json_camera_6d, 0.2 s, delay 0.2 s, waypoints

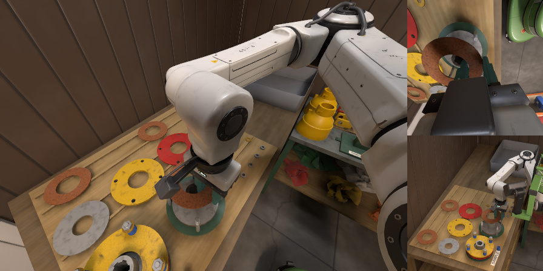R 14 128 345, 0 72 70, 78 43 -45, 33. Base. Camera 1303, 0 -72 -70
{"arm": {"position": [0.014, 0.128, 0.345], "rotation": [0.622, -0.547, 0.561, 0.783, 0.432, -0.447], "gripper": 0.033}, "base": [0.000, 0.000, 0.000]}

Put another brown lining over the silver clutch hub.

{"arm": {"position": [0.016, 0.136, 0.341], "rotation": [0.621, -0.546, 0.563, 0.784, 0.432, -0.446], "gripper": 0.000}, "base": [0.000, 0.000, 0.000]}
